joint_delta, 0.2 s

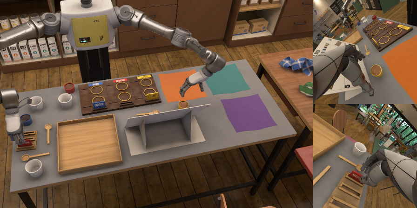R joints 75 77 -85 75 -94 39 -155, 735 -447 904, 5 0 -100, 100 -7 5, 17, tips 16 34 134, 26 67 135, 7 67 135, -11 43 71. L joints 61 62 -27 57 105 -107 -78, 664 492 974, 0 0 -100, 1 100 0, 104, tips 9 10 133, 25 -112 135, 6 -113 135, -11 -113 131. Torso joints 645. Base. Camera 1811 -68 2231, -64 20 -74, 26 97 3

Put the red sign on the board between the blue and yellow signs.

R491495498499491490509500t500499500m500500500r500500500 B500500500
